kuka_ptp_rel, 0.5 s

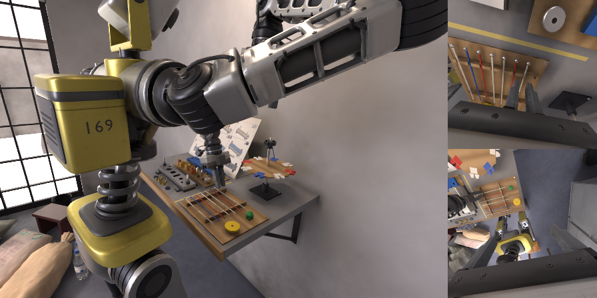R joints 133 54 -96 124 -43 100 83, 258 -179 395, -17 3 -98, -16 -99 0, 110. L joints 93 23 -128 106 -90 35 160, 361 23 47, -5 -34 -94, 99 -15 0, 14. Torso joints 466. Base. Camera -196 -496 454, 70 64 -32, 68 -73 3

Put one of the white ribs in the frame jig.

R: PTP_REL {A1 -0.03, A2 -0.05, A3 -0.02, A4 -0.03, A5 -0.03, A6 -0.03, A7 0.00}
L: PTP_REL {A1 -4.64, A2 -1.19, A3 2.31, A4 -2.70, A5 -3.56, A6 1.23, A7 1.27}
